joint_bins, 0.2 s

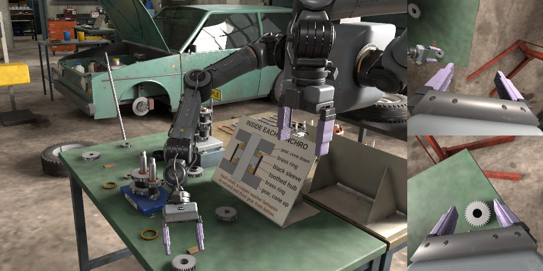R joints 74 7 -116 55 -19 13 -102, 619 68 61, 23 60 -77, 94 -35 0, 83. L joints 144 40 -139 95 -78 38 132, 500 343 446, 0 0 -100, 0 100 0, 94. Torso joints 553. Base. Camera 1099 861 732, -53 -78 -34, -83 56 1

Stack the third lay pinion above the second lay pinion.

122 124 127 118 131 131 126 226 128 128 128 128 128 128 128 255 128 128 128 128
